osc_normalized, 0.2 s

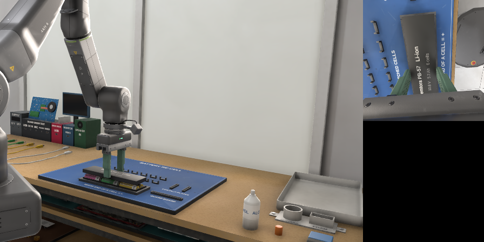R 466 159 55, 0 0 -100, -92 -40 0, 51. Base. Camera -28 -804 368, 61 78 -14, 79 -61 5

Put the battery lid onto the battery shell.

[-0.002, 0.000, -0.002, -0.001, 0.000, -0.005, 0.25, 0.000, 0.000, 0.000]
